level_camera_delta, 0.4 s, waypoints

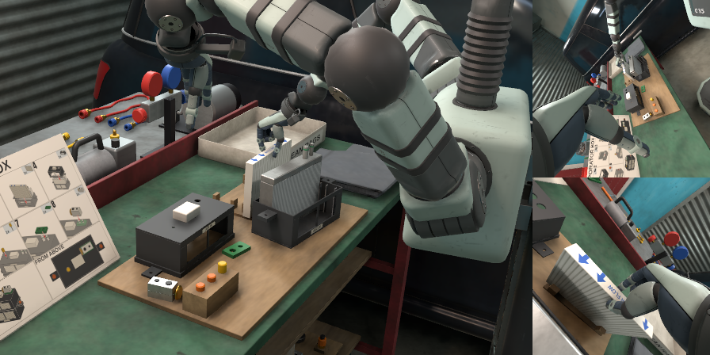R 45 698 1708, 0 100 -1, -88 0 48, 8, tips 13 23 104, 13 51 106, 5 37 53, -9 36 47. L -81 366 1039, 1 100 1, -12 1 -99, 81, tips 13 10 103, 18 -89 104, 3 -89 105, -11 -90 102. Camera 859, 2 41 91, 100 -6 0

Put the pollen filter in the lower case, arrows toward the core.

R500412500499498500492t501518494i503482493m500500500r500500500 L500500500
